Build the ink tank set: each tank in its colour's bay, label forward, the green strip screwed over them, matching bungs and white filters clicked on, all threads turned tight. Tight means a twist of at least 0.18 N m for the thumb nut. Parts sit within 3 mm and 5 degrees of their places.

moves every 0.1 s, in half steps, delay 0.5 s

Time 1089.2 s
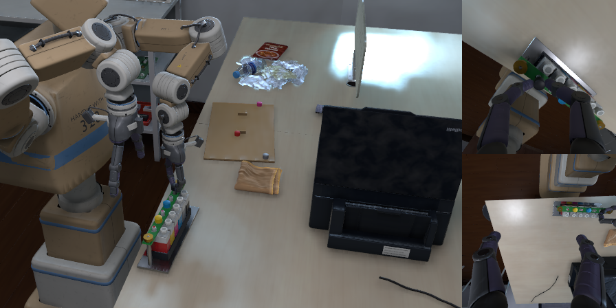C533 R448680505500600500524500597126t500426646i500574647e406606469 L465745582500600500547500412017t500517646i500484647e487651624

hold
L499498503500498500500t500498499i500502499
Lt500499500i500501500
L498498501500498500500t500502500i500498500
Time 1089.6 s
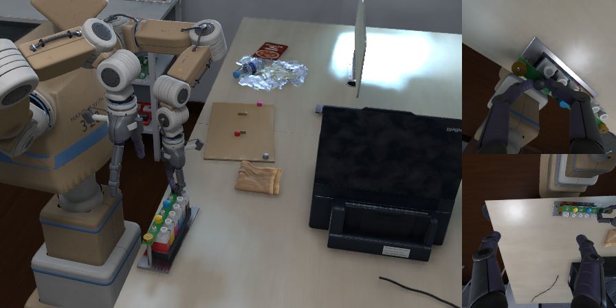C533 R448680505500600500524500597126t500426646i500574647e406606469 L465747582500600500547500412017t500517646i500484647e487652624

L499494503500496500500t500505500i500496500
L507474510500492500500t500505500i500495500
L518458524500488500500
L536466548500482500500i500497500
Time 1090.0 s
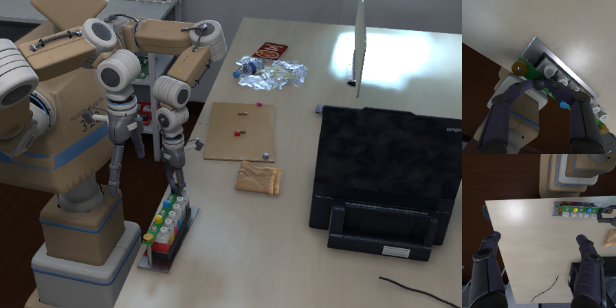C533 R448680505500600500524500597126t500426646i500574647e406606469 L465747582500600500548500412017t500517646i500484647e487653624

L555486569500472500500
L567504581500464500500
L568516582500462500500
L567522581500458500500
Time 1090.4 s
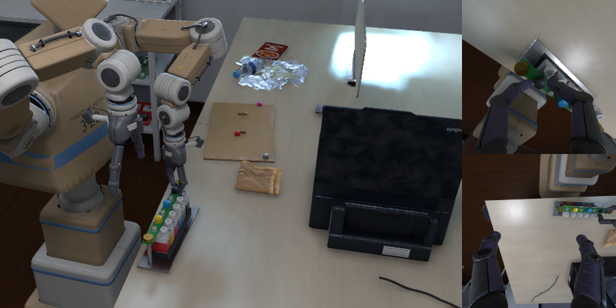C533 R448680505500600500524500597126t500426646i500574647e406606469 L466744583500600500551500414026t500522646i500480647e487651625

L566522579500454500500
L566522579502450499500e496514574
L563524578502450499500e492512565
L565522577501450497500
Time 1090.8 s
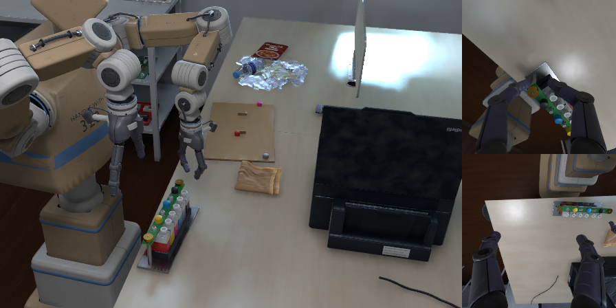C533 R448680506500600500524500597126t500426646i500574647e406606469 L478743598500600500568500427028t500523646i500478647e491649641

L565522577499448498500
L566522579500448500500
L566522579502448499500
L565522577501448497500
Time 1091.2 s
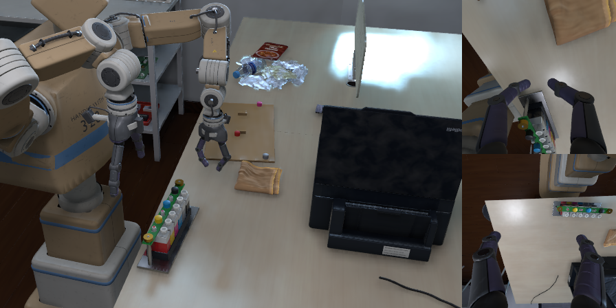C533 R448680506500600500524500597126t500426646i500574647e406606469 L493748614499600500589501455029t500523646i500478647e491653659

L563522576501450497500
L563522576502454499500
L565522577502456499500
L566522576501460497500
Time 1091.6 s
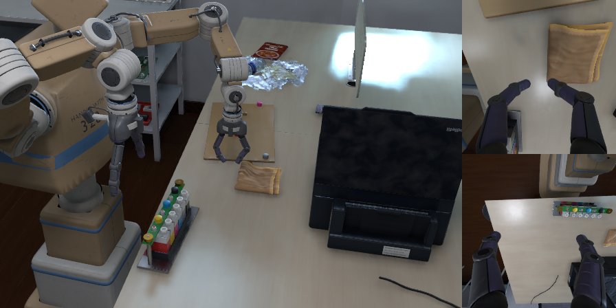C533 R448679506500600500524500597126t500426646i500574647e406606469 L507753631499600500600501491029t500523646i500478647e488656672

L564520573501462497500
L551516560501466497500
L537510543501474497500
L521504525502484499500
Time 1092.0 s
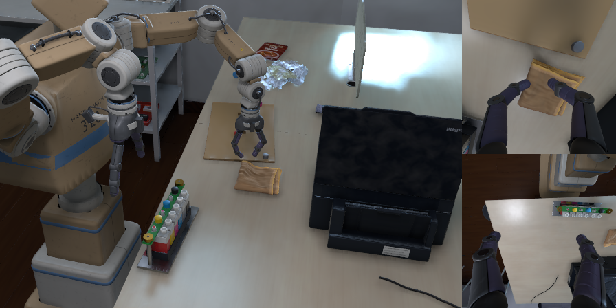C533 R448679506500600500524500597126t500426646i500574647e406606469 L521759647499600500596501527029t500523646i500478647e486661678

hold
hold
hold
hold
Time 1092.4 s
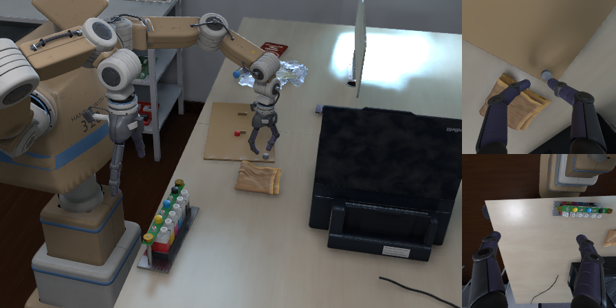C533 R448679506500600500524500597126t500426646i500574647e406606469 L534763662500600500586500551029t500523646i500478647e487666675

hold
L496496498
L495496496
L495496496
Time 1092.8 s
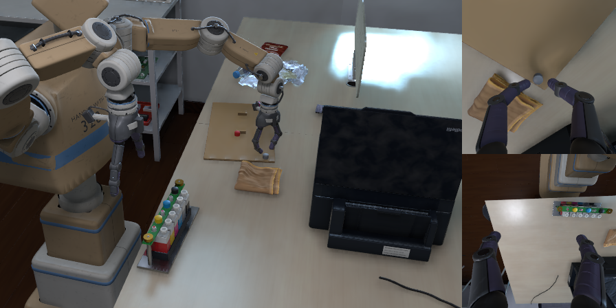C533 R448679506500600500524500597126t500426646i500574647e406606469 L536764664500600500583500555029t500523646i500478647e488668672

hold
hold
hold
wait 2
L497510499
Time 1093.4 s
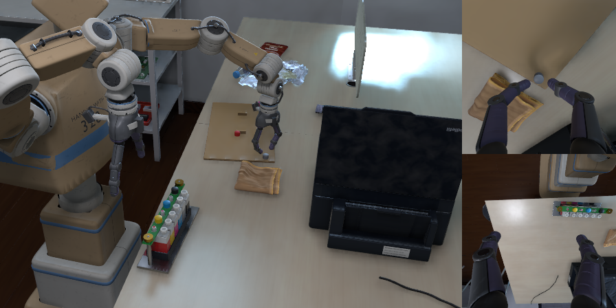C533 R448679506500600500524500597126t500426646i500574647e406606469 L535764663500600500583500555029t500523646i500478647e488668672

L499524498
L498524497
L498518497
L496508501
hold
L497496499499500498500
hold
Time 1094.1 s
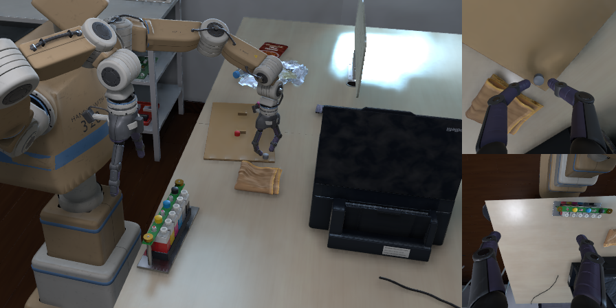C533 R448679506500600500524500597126t500426646i500574647e406606469 L535767663500600500583500555029t500523646i500478647e488670671

hold
L497496499500502500500t500495500i500505500
hold
L497496499500504500500t500495500i500505500
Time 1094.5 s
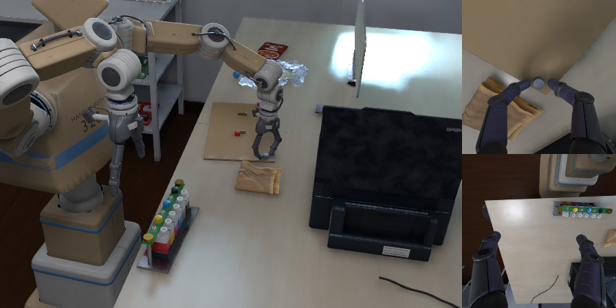C533 R448679506500600500524500597126t500426646i500574647e406606469 L536770663500600500583500555029t500523646i500478647e488672669

Lt500495500i500506500
L496496501500504500500t500495500i500506500
Lt500499499i500503499
L496496501500504500500t500497498i500506497
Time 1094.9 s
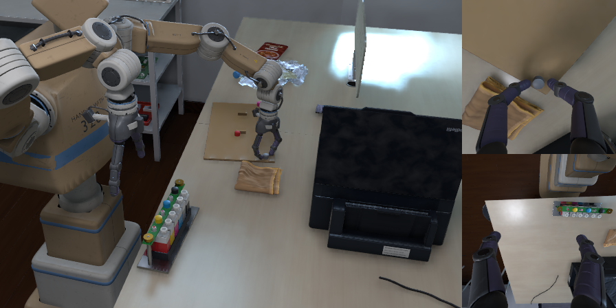C533 R448679506500600500524500597126t500426646i500574647e406606469 L536770663500600500584500555025t500521646i500479647e488672670

L495492496500504500500
L486472485502508499500t500494499i500507498
L473456472502514499500e497458525
L453454450500524500500e494454528
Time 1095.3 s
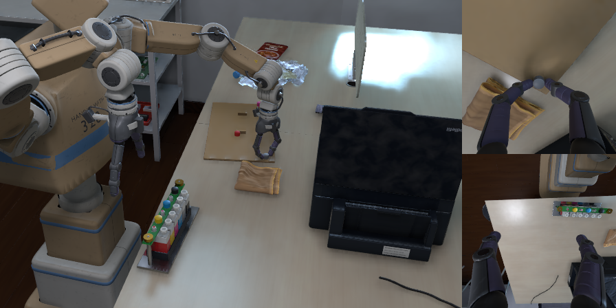C533 R448679506500600500524500597126t500426646i500574647e406606469 L536770663500600500585500552017t500517647i500483648e488672670

L437460429498530501500
L429464417498536501500
L431468416500538500500
L430468414501542502500
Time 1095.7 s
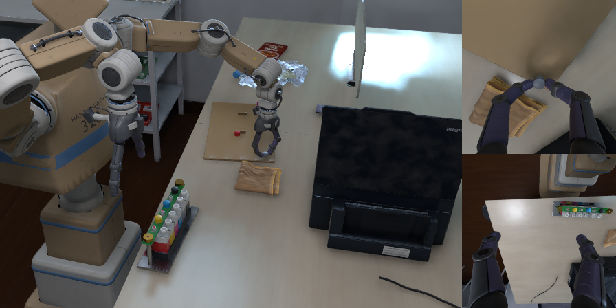C533 R448679506500600500524500597126t500426646i500574647e406606469 L534766661500600500588500548017t500517646i500484647e488670671

L427468414499546503500
L428468415499548503500
Re504500502 L427468414498550501500e514476452
L427468416501550502500
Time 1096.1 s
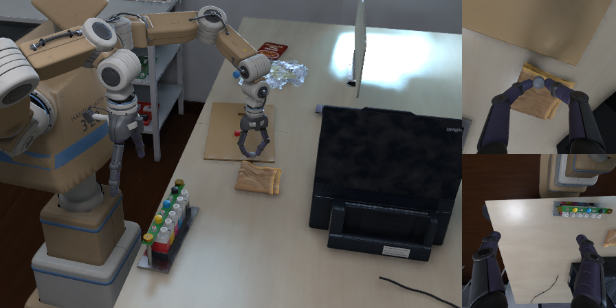C533 R448679506500600500524500597126t500426646i500574647e406606469 L522759646501600500596499527016t500516647i500483647e486661677

L427468416501550502500
L428466415498550501500
L428468415498552501500
L430470419501548502500
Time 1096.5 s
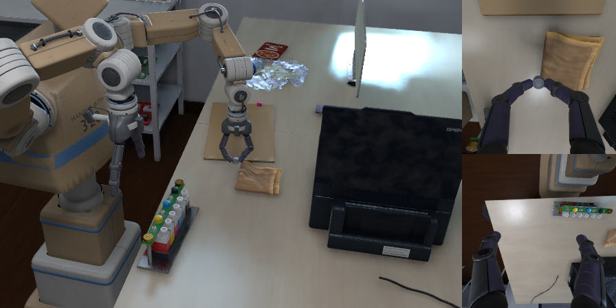C533 R448679506500600500524500597126t500426646i500574647e406606469 L507752628501600500600499493016t500516647i500483647e488657673

L431472416501546502500
L428478415500544500500
L427486416498542501500e482474402
L429494417498540501500e472472399
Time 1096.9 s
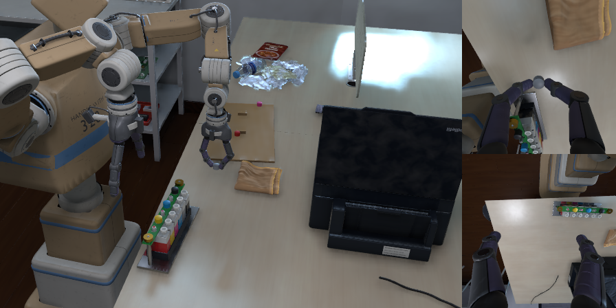C533 R448679506500600500524500597126t500426646i500574647e406606469 L492746610501600500591499458016t500516647i500483647e491652660

L433498419498536501500e469490405
L441500431498530501500e470502421
L456502450498526501500
L475500476
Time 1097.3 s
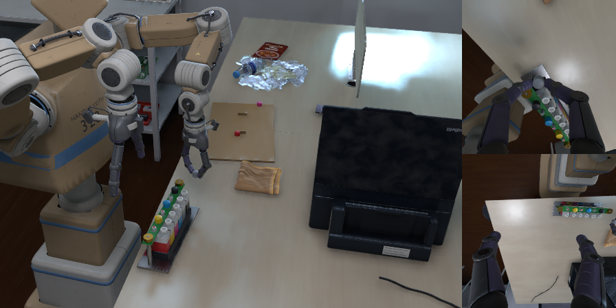C533 R448680505500600500524500597126t500426646i500574647e406606469 L477741592501600500571500430016t500516647i500483647e490649640

L491498494
L498498501500500500500
L499498503
hold
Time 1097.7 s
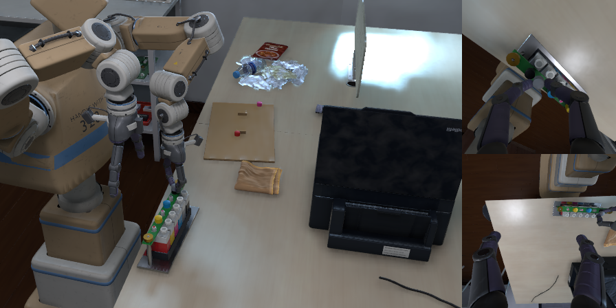C533 R448680505500600500524500597126t500426646i500574647e406606469 L464741576500600500551500414016t500516647i500483647e484646620

hold
hold
L501498504
L502498506
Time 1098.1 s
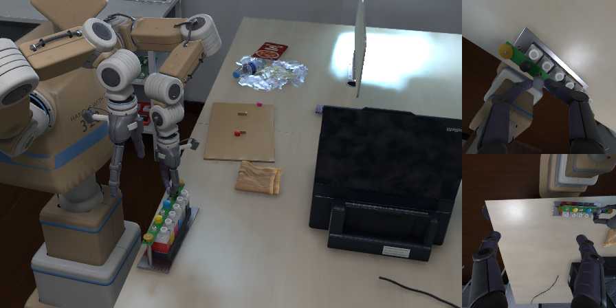C533 R448680505500600500524500597126t500426646i500574647e406606469 L462741574500600500547500412016t500516647i500483647e482646616

hold
hold
hold
hold
hold
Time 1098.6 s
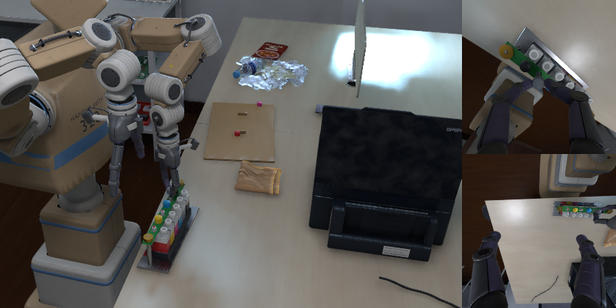C533 R448680505500600500524500597126t500426646i500574647e406606469 L463741574500600500547500412016t500516647i500483647e482646616

hold
L497506502
L497514502
L497516502
L498512501
L498512501
L499510503
L498508504
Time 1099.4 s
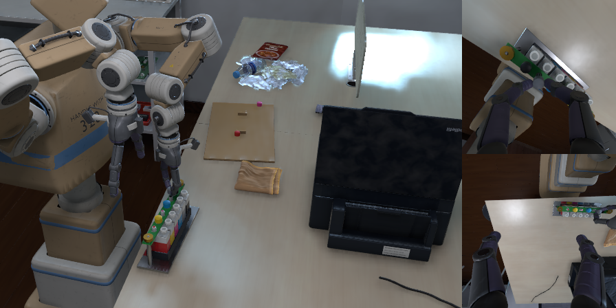C533 R448680505500600500524500597126t500426646i500574647e406606469 L463742574500600500547500412016t500516647i500483647e483646616

L497504502
L498502501
hold
hold
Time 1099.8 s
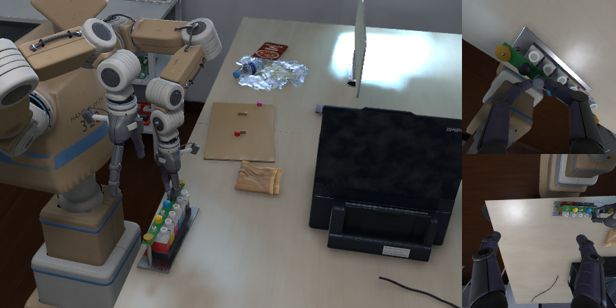C533 R448680505500600500524500597126t500426646i500574647e406606469 L463745574500600500547500412016t500516647i500483647e483649616

hold
Lt500498499i500504499
L498498504500498500500t500500499i500501500
L498498504500496500500t500502500i500498500
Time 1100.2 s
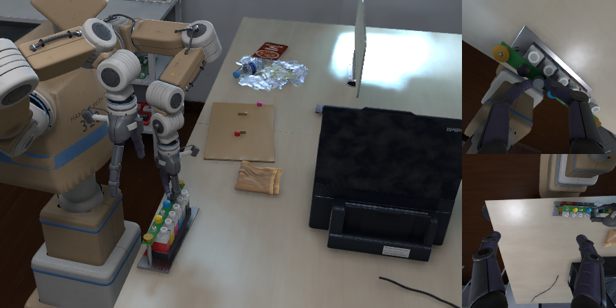C533 R448680505500600500524500597126t500426646i500574647e406606469 L463747574500600500547500412016t500516647i500483647e483650615

L501494504500496500500t500504500i500496500
L505474516499494498500t500507500i500493499
L515458533499488498500i500495500
L531466563500480500500t500503500i500498500
L545486588501472502500
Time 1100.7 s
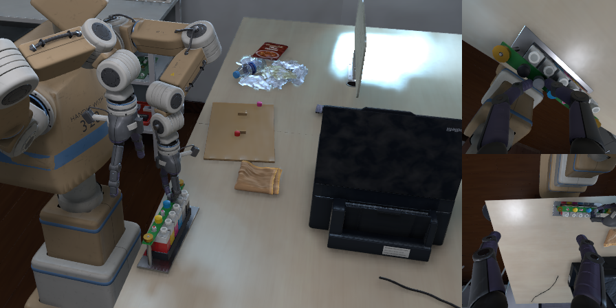C533 R448680505500600500524500597126t500426646i500574647e406606469 L463747574500600500548500412018t500517646i500483647e483650615

L553498599500466500500t500499500
L551504600500464500500
L552508602500458500500e512506607
L550514599500456500500e504506605
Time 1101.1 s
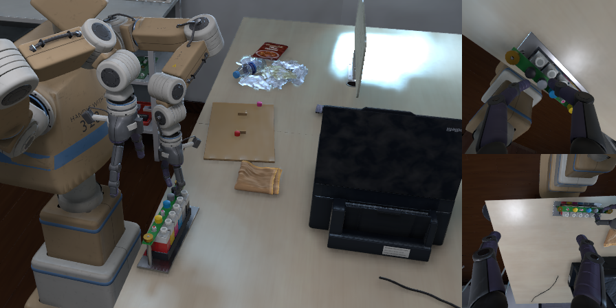C533 R448680505500600500524500597126t500426646i500574647e406606469 L465742579501600500554499416030t500524646i500477647e484647619

L552518598500454500500
L553520599500452500500
L552518598502450499500
L549520597502450499500
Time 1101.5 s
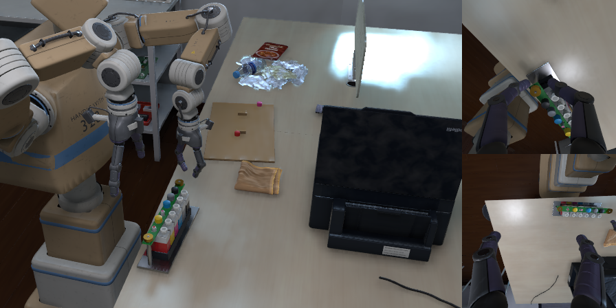C533 R448680505500600500524500597126t500426646i500574647e406606469 L476742599500600500574500432029t500523646i500477647e490646641

L551520600500446500500
L552520598500446500500
L553520599502446499500e472510559
L550520596502448499500
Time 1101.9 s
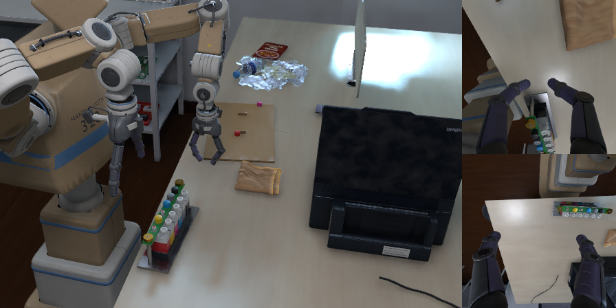C533 R448679506500600500524500597126t500426646i500574647e406606469 L488746620500600499592500461029t500523646i500477647e489649664

L552518598502448499500
L552518598502450499500
L550518596502452499500
L549518594501452497500
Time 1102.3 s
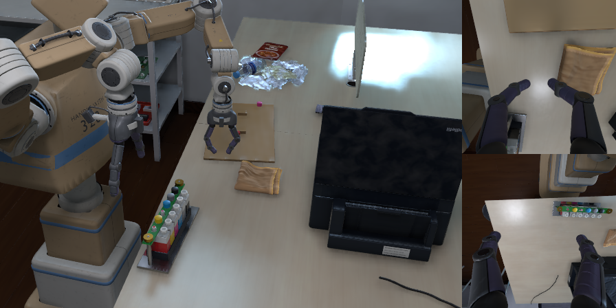C533 R448679506500600500524500597126t500426646i500574647e406606469 L499751641500600499600500500029t500523646i500477647e483653683

L551518593501456497500
L552518598502458499500
L552518595502462499500
L550518592502464499500
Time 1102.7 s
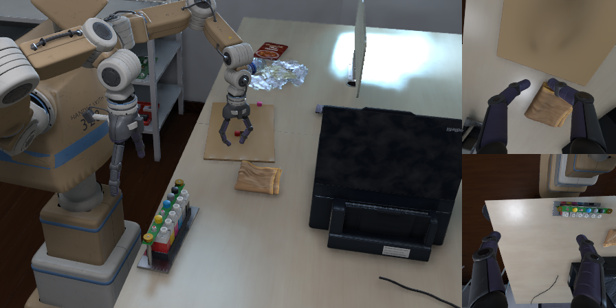C533 R448679506500600500524500597126t500426646i500574647e406606469 L510756662499600500593501537029t500523646i500477647e478656693

L540514576502468499500
L530510557502474499500
L517502530501484497500
L505498508
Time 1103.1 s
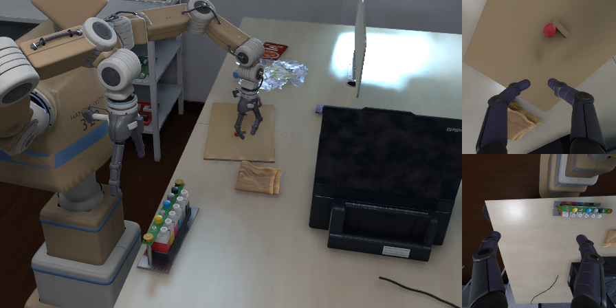C533 R448679506500600500524500597126t500426646i500574647e406606469 L521761683499600499576501565029t500523646i500477647e476660694

hold
hold
L497496499502500499500
hold
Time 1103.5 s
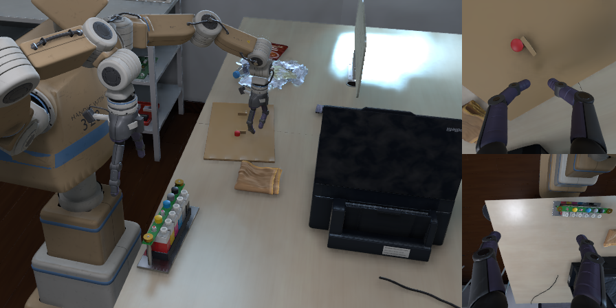C533 R448679506500600500524500597126t500426646i500574647e406606469 L530764698499600499560501580029t500523646i500478647e481667686

B500503500
B498510500
L497496499 B496521500
B493533500
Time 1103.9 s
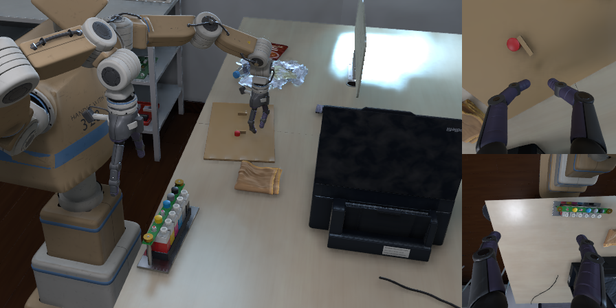C533 R448679506500600500524500597126t500426646i500574647e406606469 L530764699500600499559501580029t500523646i500478647e482669686

B492542500
B490549500
B489554500
B489556500
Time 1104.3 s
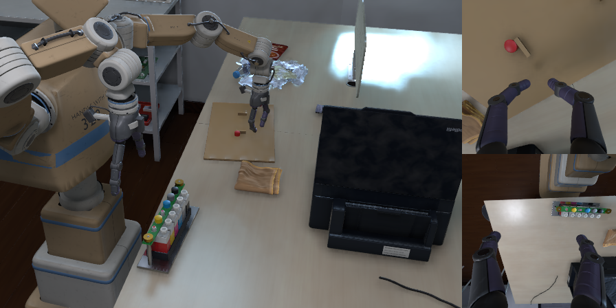C533 R449680508500600501524500597126t500426646i500574647e406606471 L530764701500600500559500580029t500523646i500478647e482668687

B489558500
B489555500
B490551500
B492543500
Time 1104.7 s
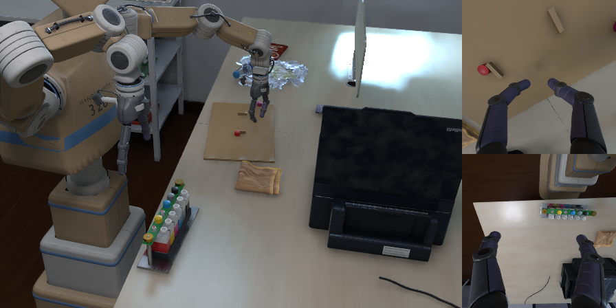C533 R449679528500600500524500597126t500426646i500574647e407606488 L531764721500600500559500580029t500523646i500478647e483668705

B493536500
B495524500
B497513500
hold
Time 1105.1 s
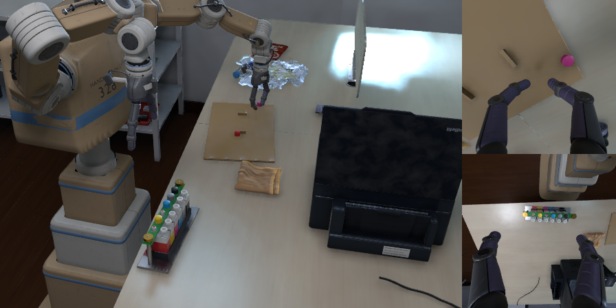C533 R451679553500600500524500597126t500426646i500574647e408606512 L533764745500600500559500580029t500523646i500478647e484668729

hold
hold
hold
hold
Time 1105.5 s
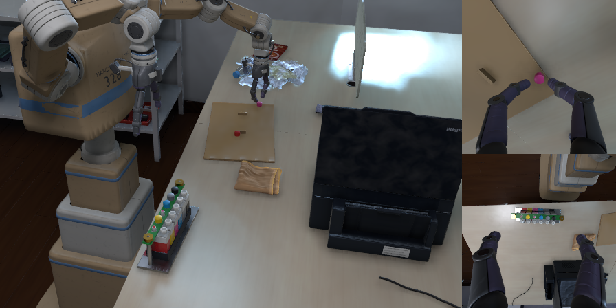C533 R452679566500600500525500597126t500426646i500574647e409606527 L534764759500600500559500580029t500523646i500478647e485668745

hold
hold
hold
hold
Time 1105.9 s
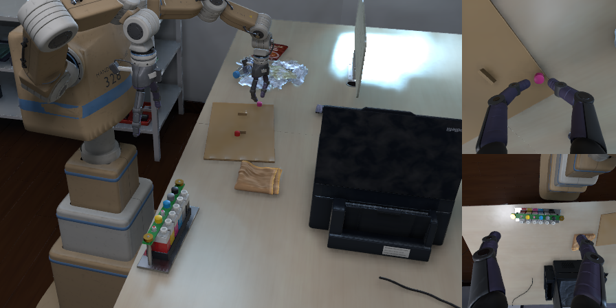C533 R451680565500600500524500597126t500426646i500574647e409606529 L534764758500600500559500580029t500523646i500478647e485668746

hold
hold
hold
hold
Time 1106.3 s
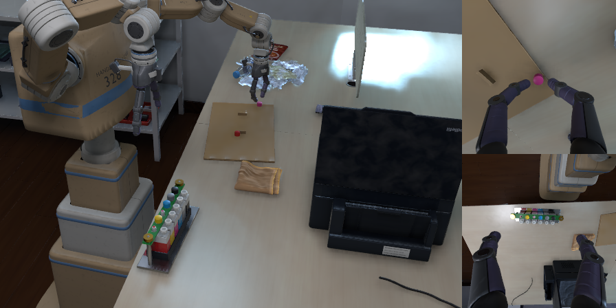C533 R451679566500600500524500597126t500426646i500574647e409606529 L534764759500600500559500580029t500523646i500478647e485668746

L494494494
hold
hold
R497498499
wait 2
L498512497
